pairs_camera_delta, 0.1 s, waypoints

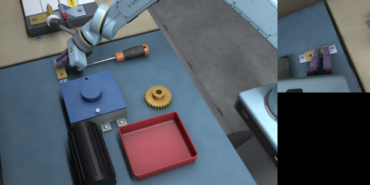R -238 -97 933, -77 51 38, -22 -77 60, 10. Camera 698, 0 -62 -78

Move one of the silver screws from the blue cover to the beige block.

position x=+0 y=+0 z=+0 grip=+9
